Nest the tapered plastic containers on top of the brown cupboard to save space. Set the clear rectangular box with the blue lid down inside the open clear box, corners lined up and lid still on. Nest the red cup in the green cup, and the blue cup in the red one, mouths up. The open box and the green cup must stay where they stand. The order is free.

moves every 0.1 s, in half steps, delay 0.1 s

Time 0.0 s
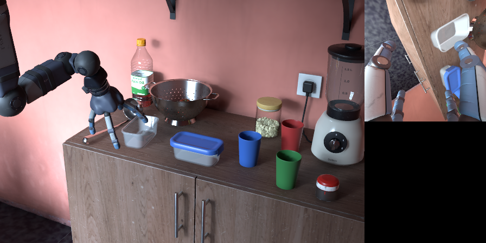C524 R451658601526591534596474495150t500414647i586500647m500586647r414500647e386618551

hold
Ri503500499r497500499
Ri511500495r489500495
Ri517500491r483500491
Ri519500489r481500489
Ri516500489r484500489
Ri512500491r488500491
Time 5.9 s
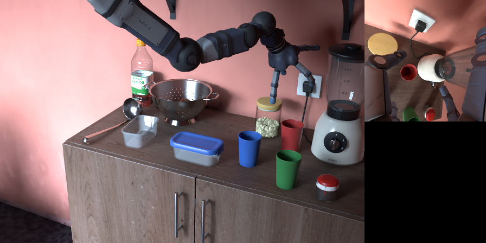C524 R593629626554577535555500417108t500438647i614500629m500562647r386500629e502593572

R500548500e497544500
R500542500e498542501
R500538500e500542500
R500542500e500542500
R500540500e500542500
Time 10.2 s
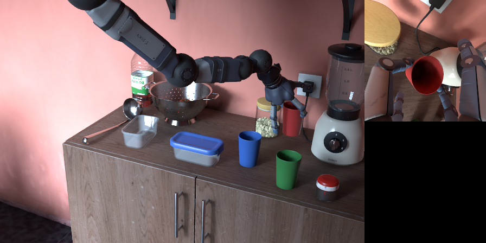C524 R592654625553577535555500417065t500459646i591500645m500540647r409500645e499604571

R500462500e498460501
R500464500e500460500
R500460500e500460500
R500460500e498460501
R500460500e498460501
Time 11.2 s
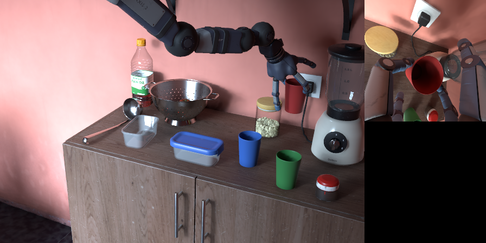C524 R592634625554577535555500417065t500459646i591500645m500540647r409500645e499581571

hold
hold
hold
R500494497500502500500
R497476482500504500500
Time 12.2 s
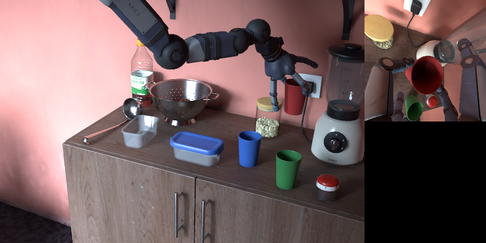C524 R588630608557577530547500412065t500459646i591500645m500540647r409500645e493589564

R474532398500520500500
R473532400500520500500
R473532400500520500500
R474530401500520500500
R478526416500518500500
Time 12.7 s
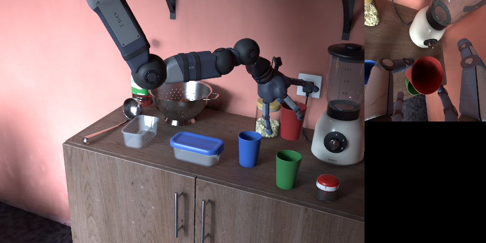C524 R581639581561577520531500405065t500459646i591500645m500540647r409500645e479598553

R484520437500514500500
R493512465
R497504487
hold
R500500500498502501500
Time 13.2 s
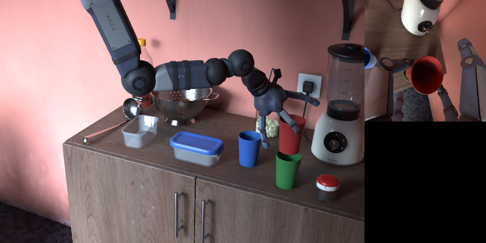C524 R578642569563577515523501403065t500459646i591500645m500540647r409500645e473601548

hold
hold
hold
hold
R501512502
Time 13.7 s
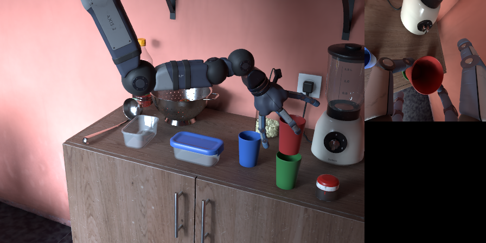C524 R578642569562577514522500403065t500459646i591500645m500540647r409500645e473601549

R501526502
R498536501
R500540500
R500544500
R500546500
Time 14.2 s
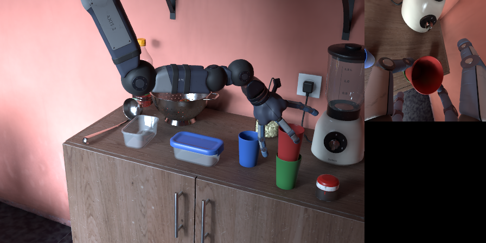C524 R578652569562577514523500403065t500459646i591500645m500540647r409500645e473601549

R499542498
R500532500
R500524500
R500518500500498500500
R500510500
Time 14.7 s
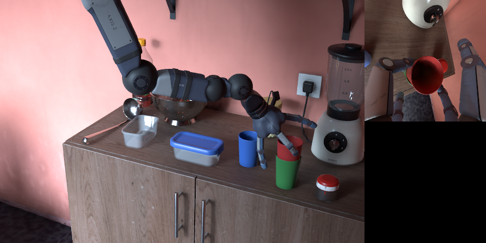C524 R578660569562577515523500403065t500459646i591500645m500540647r409500645e473601549

R500504500500500500500
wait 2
R499502498t500503500m499494499
R499500498t500500501m500499500
Rt500499500m500501500
hold
Rt500500499m500501500
Rt500499500m500501500
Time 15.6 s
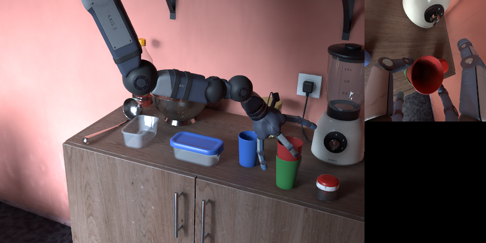C524 R578660569562577515523500403069t500457646i591500645m501542647r409500645e474601549

Rt500495500i502500499m500505500r498500499
Rt500491500i512500493m500509500r488500493
Rt500489500i516500490m499511500r484500490
Rt500489500i517500489m499512500r483500489
R500496500t500489500i512500491m499512500r488500491
R498474501i508500494m500509500r492500494
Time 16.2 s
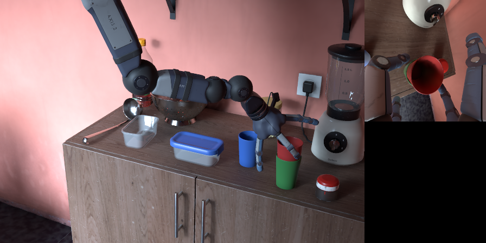C524 R578660569562577515523500403092t500445647i606500636m500553647r394500636e474601549

R498446504i505500496r495500496
R486428518500496500500t500499500
R474426535500490500500
R459458557500484503500
R450498572499478506500
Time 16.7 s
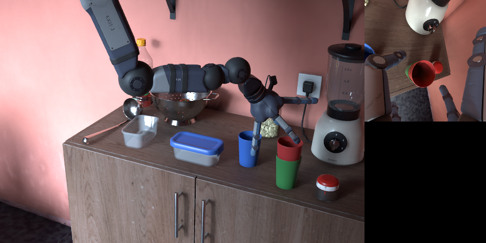C524 R575647573562577517526500403107t500438647i615500629m500561647r385500629e470602549

R443526580498476507500
R443536577498474507500
R445542576498474507500
R450546569498476504500
R459550555498482504500
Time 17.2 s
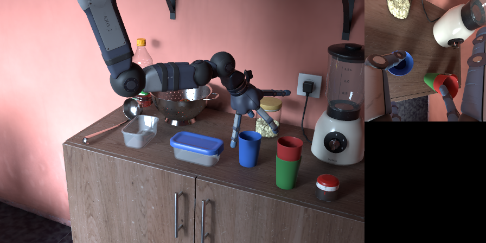C524 R559653595552581528548500412108t500438647i615500629m500561647r385500629e464604552

R473548534500488503500
R488530517
R495512506500498500500
hold
R502498499
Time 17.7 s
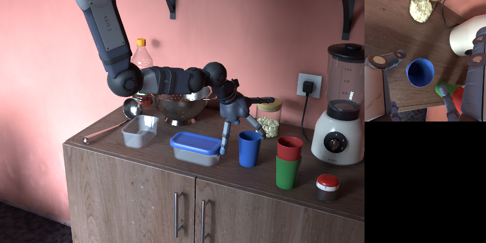C524 R554661602548582532555500416108t500438647i615500629m500561647r385500629e463604553

hold
hold
hold
R502524499t500504500m500498500
R502546499t500508500m500494500
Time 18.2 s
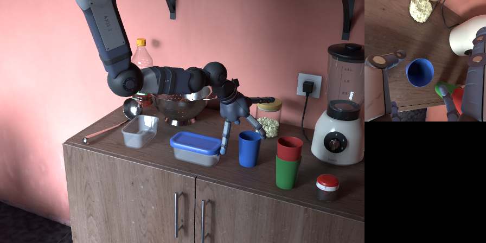C524 R554662602548582532555500416107t500438647i615500629m500561647r385500629e463604553

R500548497t500510500m500491500
R499536498t500509500m500489500
R500520500t500506500m500489500
Rt500507500m500488500
R500500500t500508500m500488500
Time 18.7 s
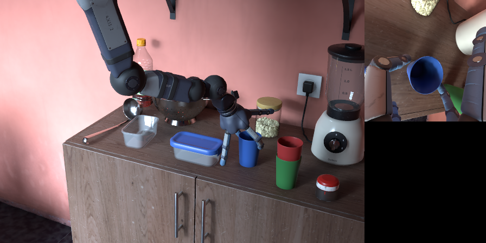C524 R554671601548582532555500416079t500452647i615500629m500546647r386500629e465603554

Rt500510500m500495500
Rt500505500m500495500
Rt500501500m500496499
Rt500503499i499500501m500490498r501500501
Rt500506498i495500505m500487496r505500505
Ri492500506m500489497r508500506
Rt500508498i493500506m500489497r507500506
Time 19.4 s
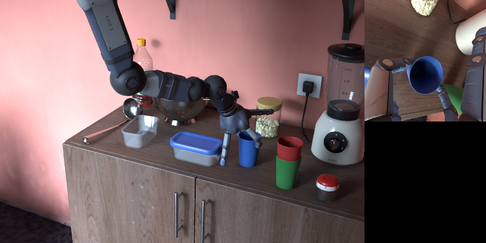C524 R554671601548582532555500416066t500457647i613500631m500539647r387500631e465603554

R500494500i494500505m500490498r506500505
R500468500i493500505r507500505
R500438500
R500412500
R502396499i496500502r504500502
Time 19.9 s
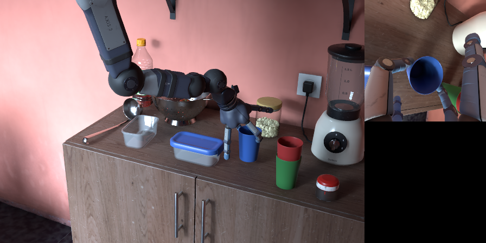C524 R554662601548582532555500416066t500458646i601500640m500539647r399500640e463604553

R508390494501502502500i496500502r504500502
R516394485501506502500i495500503r505500503
R530410464500512500500i495500503r505500503
R542428447498518501500
R554450430498522501500
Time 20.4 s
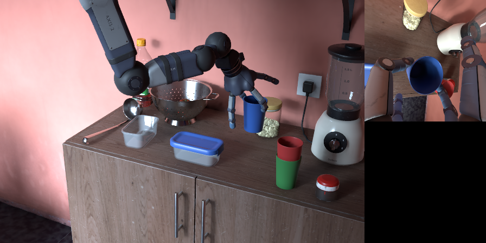C524 R557637597550581530551500414066t500458646i595500643m500539647r405500643e469602552

R564466420500526500500
R565482414501526502500
R566486416500526500500
R554500430500520500500
R536516449500514500500
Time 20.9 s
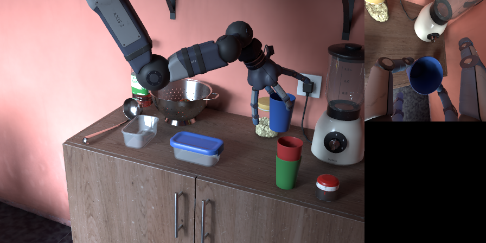C524 R573628576555582518530500405066t500458646i593500644m500539647r407500644e482597548

R521514468499510498500
hold
R499500498
hold
hold
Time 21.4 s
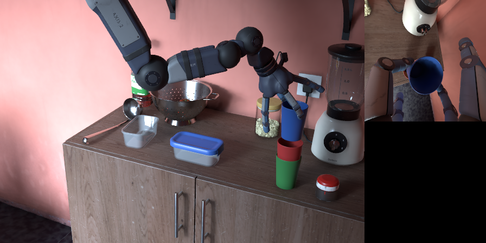C524 R579631569556582513523500403066t500458646i593500644m500539647r407500644e481598548

hold
hold
R500512500
R500526500
R497536500
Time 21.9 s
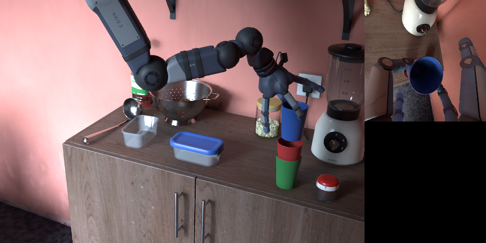C524 R579633569556582513523500403066t500458646i593500644m500539647r407500644e480598548

R499540498
R499544498
R500546500
R498542501
R500532500
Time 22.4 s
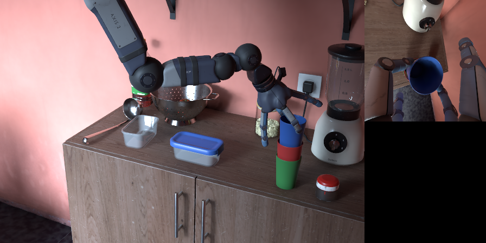C524 R578643569556582513523500403066t500458646i593500644m500539647r407500644e478599549

R500524500
R500518500
hold
R500504500
hold
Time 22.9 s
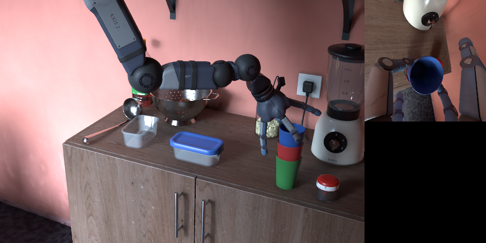C524 R579649569557581513523500403065t500458646i593500644m501539647r407500644e477600549

hold
Rt500505499m499492498
R499500498t500502500m500497500
Rt500499500m500501500
hold
Rt500499500m500501500
Rt500499500m500501500
Rt500497500m500503500
Rt500494500i507500496m500508500r493500496
Rt500491500i512500493m499511500r488500493
Rt500489500i515500490m499512500r485500490
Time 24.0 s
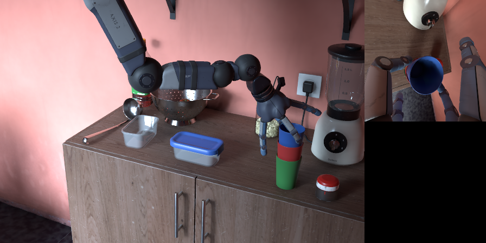C524 R578649569556582513523500403078t500452647i597500642m501546647r403500642e477600549

Rt500489500i513500490m500512500r487500490 B498505500
Rt500489500m500512500 B493517500
Rt500489500i507500494m500512500r493500494 B487531500
R496502501t500489500m500511500 B483543500
Rt500489500i506500495m500511499r494500495 B481549500
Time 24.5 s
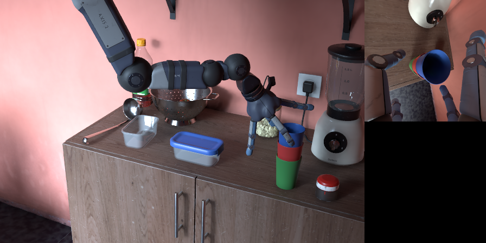C524 R566649570556582513523500403117t500432647i610500634m500566647r390500634e465600550

Rt500491500m500509499 B481549500
R500500500t500496500 B483542500
Ri502500498m500503500r498500498 B488529500
Rt500501500 B494513500
Ri501500499
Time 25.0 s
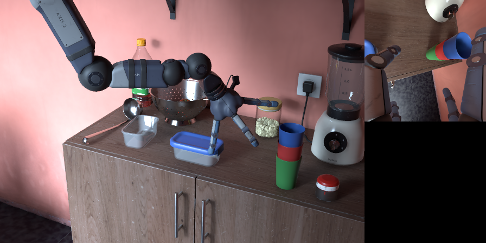C524 R545649572556582513523500403134t500425647i613500631m500575646r387500631e444600552

Ri503500498r498500498
Rr497500497
Ri501500499
hold
hold
R483504518500504500500t500497500m500503500
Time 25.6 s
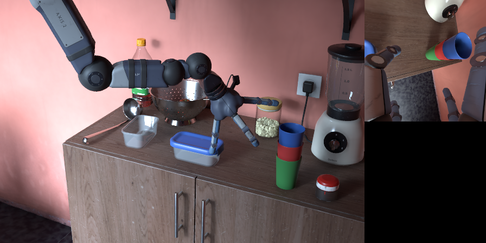C524 R546649571556582513523500403134t500425647i615500629m500575647r388500631e445600552

R467510539500510503500
R449514558499514506500
R443514564498516504500
R436518567498518504500
R436518567499520506500
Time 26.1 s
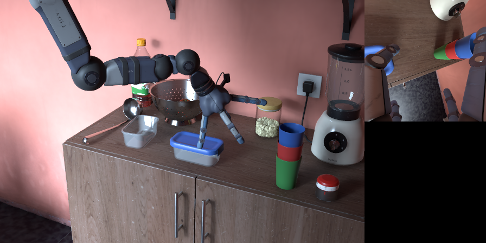C524 R537651582555583508514500401140t500422647i614500629m500578646r388500631e438601558

R439516568499520506500
R440516569499518506500
R439518568499518506500
R442516563499518506500
R453512554501516504500
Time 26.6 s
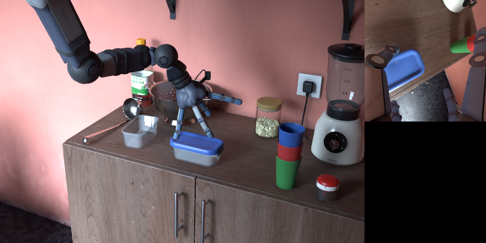C524 R520656600552585499497500400140t500422647i614500629m500578646r388500631e434600570

R463510541500512503500
R479506522
hold
hold
hold
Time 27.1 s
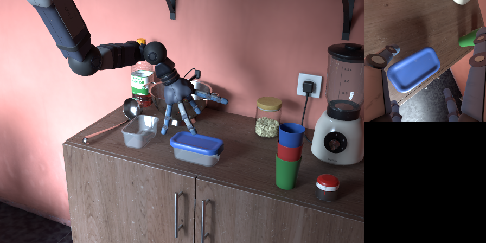C524 R511658609550586494489500401140t500422647i614500629m500578646r388500631e433598577

hold
hold
hold
R503500500
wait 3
R501526502t500503500m500498500r498500498
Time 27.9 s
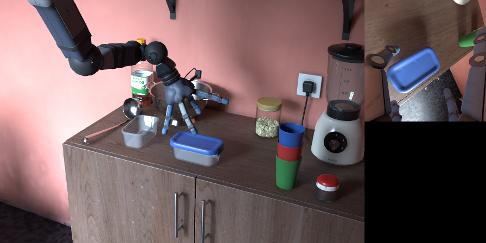C524 R512658609550586494489500401140t500422647i614500629m500578646r388500631e434598577

R504554502t500507500m500494500
R503570500t500510500m500491500
R501570502t500510500m500490500
R497560502t500507500m500489500
R498542501t500505500m500489500
